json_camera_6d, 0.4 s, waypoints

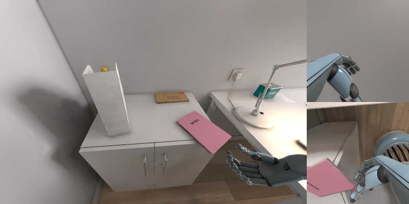R 307 186 381, -80 -47 38, -24 83 51, 37, tips 16 63 127, 25 116 127, 6 116 127, -11 117 122, -28 120 106. L -116 -441 141, 2 49 87, -6 87 -49, 108, tips 16 -23 126, 25 -155 127, 6 -155 127, -11 -156 122, -28 -156 103. Camera 1174, 0 -79 -61
{"right": {"position": [0.307, 0.186, 0.381], "rotation": [0.556, -0.315, 0.769, -0.238, 0.826, 0.510], "gripper": 0.037, "thumb": [0.016, 0.063, 0.127], "index": [0.025, 0.116, 0.127], "middle": [0.006, 0.116, 0.127], "ring": [-0.011, 0.117, 0.122], "little": [-0.028, 0.120, 0.106]}, "left": {"position": [-0.116, -0.441, 0.141], "rotation": [0.998, 0.039, -0.049, -0.058, 0.872, -0.486], "gripper": 0.108, "thumb": [0.016, -0.023, 0.126], "index": [0.025, -0.155, 0.127], "middle": [0.006, -0.155, 0.127], "ring": [-0.011, -0.156, 0.122], "little": [-0.028, -0.156, 0.103]}}

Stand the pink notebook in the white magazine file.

{"right": {"position": [0.283, 0.201, 0.416], "rotation": [0.465, -0.538, 0.703, -0.005, 0.792, 0.610], "gripper": 0.037, "thumb": [0.016, 0.062, 0.127], "index": [0.025, 0.116, 0.127], "middle": [0.006, 0.116, 0.127], "ring": [-0.011, 0.117, 0.122], "little": [-0.028, 0.120, 0.106]}, "left": {"position": [-0.116, -0.441, 0.141], "rotation": [0.998, 0.039, -0.050, -0.058, 0.872, -0.486], "gripper": 0.108, "thumb": [0.016, -0.023, 0.126], "index": [0.025, -0.155, 0.127], "middle": [0.006, -0.155, 0.127], "ring": [-0.011, -0.156, 0.122], "little": [-0.028, -0.156, 0.103]}}
